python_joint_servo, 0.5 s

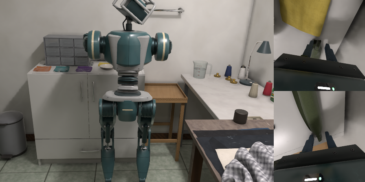R joints 84 12 -89 54 75 -75 -47, 645 -92 873, 26 0 -97, 97 1 26, 39. L joints 87 15 -96 57 -100 72 -44, 644 102 873, 27 1 -96, 96 2 27, 39. Torso joints 351. Base. Camera -1542 35 1416, 94 -6 -35, -5 -100 4
right.servo_j([1.467, 0.216, -1.558, 0.945, 1.313, -1.314, -0.825])
right.gripper.move(0.039)
left.servo_j([1.526, 0.254, -1.681, 1.000, -1.743, 1.250, -0.761])
left.gripper.move(0.039)
torso.move(0.351)
base.move(0.000, 0.000, 0.000)

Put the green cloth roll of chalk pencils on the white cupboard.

right.servo_j([1.489, 0.229, -1.543, 0.968, 1.320, -1.340, -0.821])
right.gripper.move(0.046)
left.servo_j([1.551, 0.267, -1.672, 1.022, -1.733, 1.276, -0.758])
left.gripper.move(0.046)
